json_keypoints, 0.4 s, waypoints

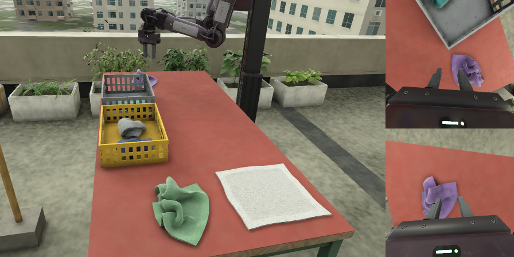R 505 -90 948, 1 -3 -100, -89 -45 0, 42. L 472 121 999, 0 0 -100, 92 -39 0, 39. Base. Camera 218 1687 1391, 0 -89 -47, -100 -3 5
{"right": {"points": [503.6, -86.0, 1067.8, 532.8, -75.8, 947.8, 478.0, -103.8, 947.9]}, "left": {"points": [471.7, 121.6, 1118.8, 498.8, 109.9, 998.8, 444.3, 133.1, 998.8]}, "base": [0.0, 0.0, 0.000]}

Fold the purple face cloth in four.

{"right": {"points": [504.6, -88.9, 969.3, 533.2, -76.8, 849.5, 479.8, -105.4, 849.1]}, "left": {"points": [472.2, 121.0, 1037.6, 499.3, 109.4, 917.5, 444.7, 132.8, 917.6]}}
